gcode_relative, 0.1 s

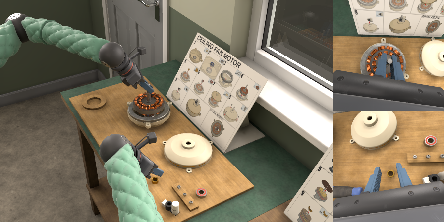R 654 -176 72, 63 12 -77, 20 -98 0, 37. L 804 138 147, 61 -14 -78, -22 -97 0, 11. Base. Camera 259 -941 936, 40 70 -60, 87 -50 0

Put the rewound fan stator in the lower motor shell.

T2 G91 G1 X0.5 Y0.6 Z-3.2 A0.0 B0.0 C0.0 S0.0
